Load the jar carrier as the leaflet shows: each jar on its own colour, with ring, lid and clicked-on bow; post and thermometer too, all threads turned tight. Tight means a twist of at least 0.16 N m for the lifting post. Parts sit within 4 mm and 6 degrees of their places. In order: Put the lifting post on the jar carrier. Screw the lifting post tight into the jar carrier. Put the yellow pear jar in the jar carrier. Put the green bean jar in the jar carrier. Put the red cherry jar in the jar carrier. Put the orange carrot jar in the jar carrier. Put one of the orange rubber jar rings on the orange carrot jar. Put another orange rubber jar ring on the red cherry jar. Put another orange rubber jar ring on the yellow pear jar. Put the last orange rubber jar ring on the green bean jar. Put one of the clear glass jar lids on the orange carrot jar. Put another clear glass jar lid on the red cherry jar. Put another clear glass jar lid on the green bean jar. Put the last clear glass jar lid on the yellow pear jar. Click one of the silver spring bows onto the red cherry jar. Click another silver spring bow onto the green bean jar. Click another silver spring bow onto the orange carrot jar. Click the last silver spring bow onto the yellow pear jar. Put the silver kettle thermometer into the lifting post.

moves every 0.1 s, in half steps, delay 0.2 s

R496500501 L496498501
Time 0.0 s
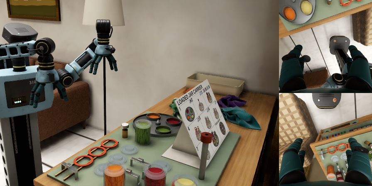C518 R410592498500600500575500566112t519434631i519566631m481566631r481434631e334552499 L456575576500600500425500434112t519566631i519434631m481434631r481566631e439557641

hold
L496500501
Re501494496 Le502494502
Re499486494 Le505492505
R498500500e499480492 Le507486507
Re498476490 Le508486509
Re498474488 L498500500e510482508
Re495470487 Le510480510
Re495466487 Le510478512
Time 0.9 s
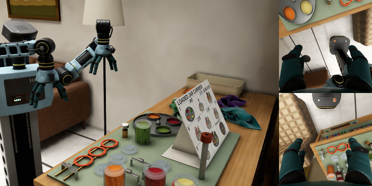C518 R410592498500600500575500566112t519434631i519566631m481566631r481434631e334549498 L456576576500600500425500434112t519566631i519434631m481434631r481566631e440555642

R496500501e497462486 Le510476512
Re497460486 Le512474512
Re499458486 Le512472512
Re499458486 Le512472512
Re501458486 Le512472512
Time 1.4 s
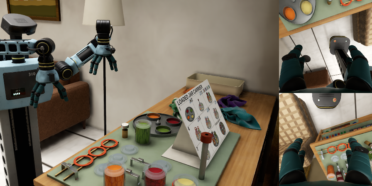C518 R410592498500600500575500566112t519434631i519566631m481566631r481434631e333542496 L456576576500600500425500434112t519566631i519434631m481434631r481566631e442551645

Re501458486 Le510472512
Re504458487 Le510472510
Re504460489 Le510472510
Re504460489 L496498501e510472508
Re506460489 Le510472508
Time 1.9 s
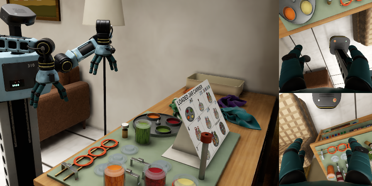C518 R410592498500600500575500566112t519434631i519566631m481566631r481434631e333533493 L456576576500600500425500434112t519566631i519434631m481434631r481566631e444545647

Re506460489 Le508470509
Re506460491 Le508470509
R496498501e507464493 Le507472507
Re507468493 Le505476505
Re507474495 L496496501e505480503
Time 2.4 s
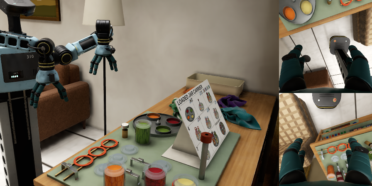C518 R410592498500600500575500566112t519434631i519566631m481566631r481434631e334525491 L456576576500600500425500434112t519566631i519434631m481434631r481566631e446540649

Re505480495 Le503482504
Re506484497 Le502484502
R498496500
Re504492497 Le502490500
hold
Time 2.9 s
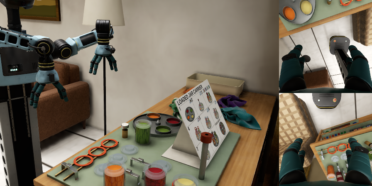C518 R409592498500600500575500566112t519434631i519566631m481566631r481434631e335520490 L456576576500600500425500434112t519566631i519434631m481434631r481566631e447536650

hold
hold
hold
hold
B501499504
B503498511
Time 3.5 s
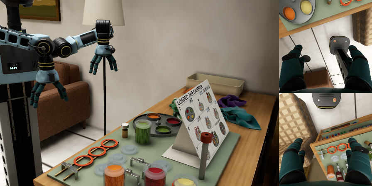C518 R410592498500600500575500566112t519434631i519566631m481566631r481434631e335519489 L456576576500600500425500434112t519566631i519434631m481434631r481566631e447535650

B506496519
B509495527
B511493534
B513492541
B515491548
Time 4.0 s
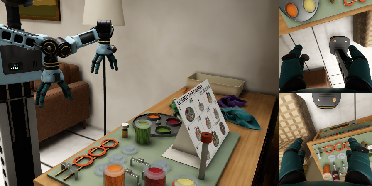C518 R416592500500600500571500571112t519434631i519566631m481566631r481434631e341519487 L457575580500600500429500429112t519566631i519434631m481434631r481566631e444535653

B518490555
B520489561
B521488566
B523487571
B525486576
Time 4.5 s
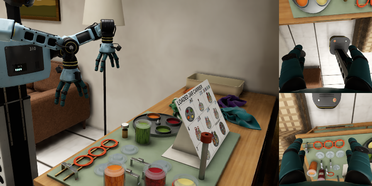C518 R433592507500600500556500583112t519434631i519566631m481566631r481434631e361519480 L459575593500600500444500417112t519566631i519434631m481434631r481566631e434535662

R496498499 B526485580
B527485583
B528485586
B528485588
B528484589
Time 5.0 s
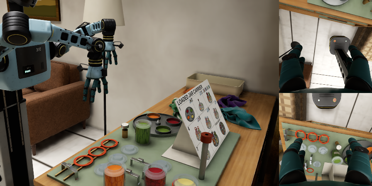C518 R457592523500600500531500595112t519434631i519566631m481566631r481434631e393519478 L457575613500600500469500405112t519566631i519434631m481434631r481566631e414535672

B529484590
B529484590
B529484589
B528485587
B528485585
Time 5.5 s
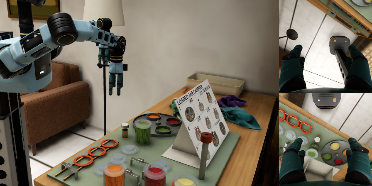C518 R477592548500600500500500600112t519434631i519566631m481566631r481434631e431519486 L449575634500600500500500400112t519566631i519434631m481434631r481566631e390535677

B527485582
B526486579
B524487574
B522487569
B520488564
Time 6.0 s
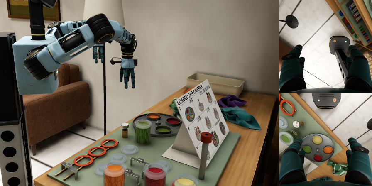C518 R487592576500600500471500596112t519434631i519566631m481566631r481434631e462519503 L436575651500600500529500404112t519566631i519434631m481434631r481566631e366535674

B519489559
B517490553
B515491546
B512493539
B510494532
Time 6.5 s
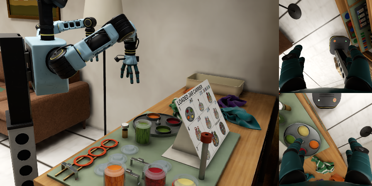C518 R489592598500600500451500587112t519434631i519566631m481566631r481434631e481519522 L423575660500600500549500413112t519566631i519434631m481434631r481566631e350535668

B508495524
B505497517
B502499509
hold
hold
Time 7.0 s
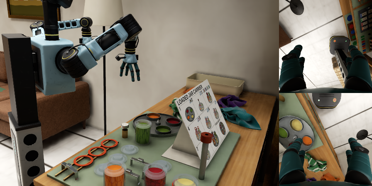C518 R489592608500600500443500582112t519434631i519566631m481566631r481434631e488518533 L417575663500600500557500418112t519566631i519434631m481434631r481566631e342535663

hold
hold
R503498495t500501500i500499500m500499500r500501500
R514490487t500512500i500488500m500488500r500512500
R530478474
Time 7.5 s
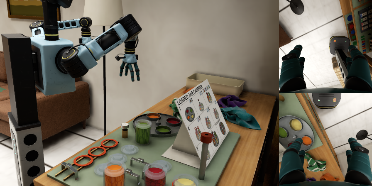C518 R489592608500600500443500582112t519434631i519566631m481566631r481434631e488519533 L417575663500600500557500418112t519566631i519434631m481434631r481566631e342535663

R556470451t500511500i500489500m500489500r500511500
R579468431t500511499i500490499m500490499r500510499e521494437
R598468413t500511500i500489500m500489500r500511500e524496422
R606470403t500511500i500489500m500489500r500511500e522500419
R609472397t500512500i500489500m500489500r500511500e521506415
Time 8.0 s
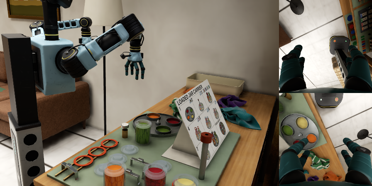C518 R498587601500600500443500582083t519451631i519550631m481550631r481450631e491518527 L417575663500600500557499418112t519566631i519434631m481434631r481566631e342535663

R606474391t500512500i500489500m500489500r500511500e523518412
R603476387t500512500i500489500m500489500r500511500e523528412
R601476384498502500500t500505500i500489500m500489500r500511500e517528414
R598478380t500504500i500495500m500495500r500505500e509524419
R595478377t500501500e508530423
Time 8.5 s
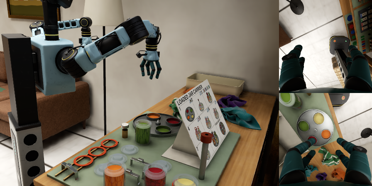C518 R517582582500600501443499582052t519468631i519536631m481536631r481464631e496520509 L417575663500600500557499418112t519566631i519434631m481434631r481566631e342535663

R589480374498502498500t500509499i500490498m500490498r500510498e506536424
R584480371t500501499i500498499m500498499r500502499e501534427
R579482367t500499500i500499500m500499500r500501500e493526430
R575482364t500497500e491522439
R570484361e490520443
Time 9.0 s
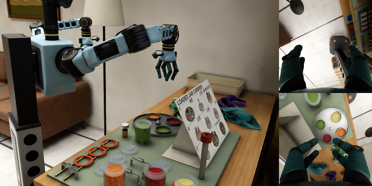C518 R538578556499600501444499583036t519474631i519527631m481527631r481473631e497526492 L417575663500600500557500418112t519566631i519434631m481434631r481566631e342535663

R566486360e488520447
R561488359e487520450
R555490356e487522454
R550492352e486520456
R544496352498502498500e486520460
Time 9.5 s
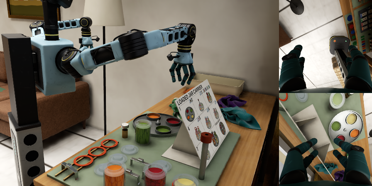C518 R551575531500600501444499583040t519472631i519528631m481528631r481472631e495530479 L417575663500600500557500418112t519566631i519434631m481434631r481566631e342535663

R540498350e485520462
R533502349e486520466
R529506348
R523510347
R519518348
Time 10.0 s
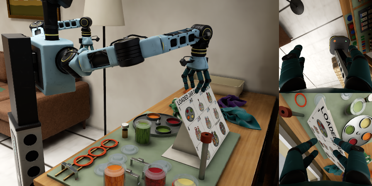C518 R561575499500600501445499583040t519472631i519528631m481528631r481472631e492535470 L417575663500600500557500418112t519566631i519434631m481434631r481566631e342535663

R513526349498502500500
R509540352
R505552359
R502572378
R500584400
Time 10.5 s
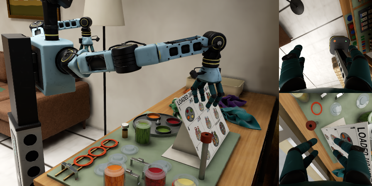C518 R565580469499600501445498584040t519472631i519528631m481528631r481472631e490540466 L417575663500600500557500418112t519566631i519434631m481434631r481566631e342535663

R498582433
R497566462
R497540482
R497520494
hold
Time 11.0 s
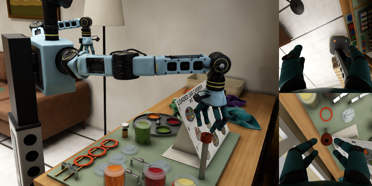C518 R565595453499600501445499584040t519472631i519528631m481528631r481472631e490545464 L417575663500600500557500418112t519566631i519434631m481434631r481566631e342535663

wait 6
R496496501
hold
R496496501
R496496501
hold
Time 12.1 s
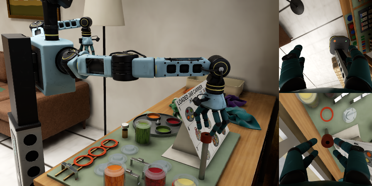C518 R565597453500600500445500584040t519472631i519528631m481528631r481472631e489546463 L417575663500600500557500418112t519566631i519434631m481434631r481566631e342535663

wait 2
R491508504
R487520506500500498500
R485534507
R491540506
R494538503
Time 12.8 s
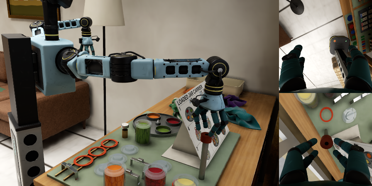C518 R564598453500600500445500584040t519472631i519528631m481528631r481472631e488547461 L417575663500600500557500418112t519566631i519434631m481434631r481566631e342535663

R496532501
hold
hold
hold
Rt500505500i500494500m500494500r500506500
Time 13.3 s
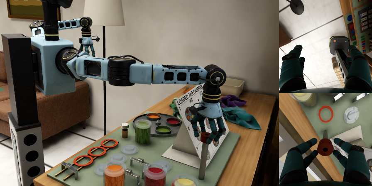C518 R563605454500600500445500584040t519472631i519528631m481528631r481472631e487550459 L417575663500600500557500418112t519566631i519434631m481434631r481566631e342535663

Rt500511500i500488500m500488500r500512500
Rt500511500i500488500m500488500r500512500
Rt500504499i500493498m500493498r500507498
Rt500511496i500481492m500480492r500520492
Rt500520490i500469482m500468482r500532482
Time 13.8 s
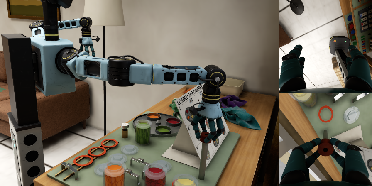C518 R563605454500600500445500584021t519482631i519519631m481519631r481481631e486550459 L417575663500600500557500418112t519566631i519434631m481434631r481566631e342535663

R498498500t500524488i500465479m500465479r500536478
Ri500466479m500466479r500536478
hold
Rr500535478
R496496501
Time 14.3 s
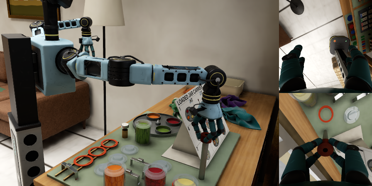C518 R563605454500600500445500584014t519485629i519515629m481515630r481484630e486550459 L417575663500600500557500418112t519566631i519434631m481434631r481566631e342535663

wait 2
R496476501
R494452501
R489422504500498500500
R476402511500494500500
R447396522500486500500t499523488i500463475m500463475r500538474
R423402533500480500500
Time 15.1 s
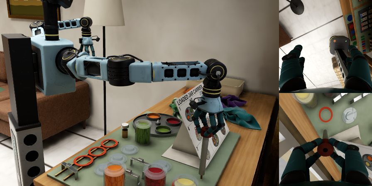C518 R563598454500600500445500584014t519485629i519515629m481515630r481484630e486549459 L417575663500600500557500418112t519566631i519434631m481434631r481566631e342535663

R417426534500478500500
R427448532500480500500r500539473
R438466530498482502500
R447476530500484502500
R444476537501482504500e476510482
